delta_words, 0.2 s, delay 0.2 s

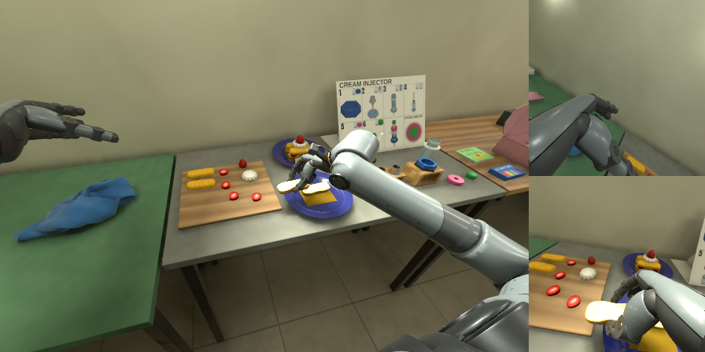R 93 418 478, -46 88 -8, -4 7 100, 16, tips 17 24 123, 25 69 125, 6 44 74, -13 40 66. L -309 171 350, 45 52 73, 83 5 -55, 96, tips 17 13 122, 29 -106 123, 6 -107 125, -18 -107 121. Base. Head -23 39. Camera 503, 0 63 78, 100 0 0

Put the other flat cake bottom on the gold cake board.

R right 82 down 21 near 2 ccw 1 close 1t500501500i500499499m500500500r500500500 L right 0 tipaway 0 B500500500
